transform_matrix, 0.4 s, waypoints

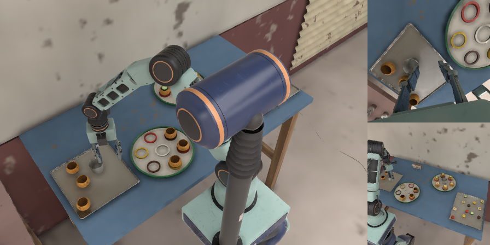R 495 211 90, 0 -1 -100, -48 -88 1, 62. Base. Camera -346 497 1217, 52 -41 -75, -63 -78 -1
matrix: 0.878 -0.478 -0.003 0.495 -0.478 -0.878 -0.009 0.211 0.002 0.010 -1.000 0.090; gripper: 0.062
base: 0.000 0.000 0.000

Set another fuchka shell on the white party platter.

matrix: 0.883 -0.469 -0.003 0.503 -0.469 -0.883 0.004 0.337 -0.005 -0.002 -1.000 0.075
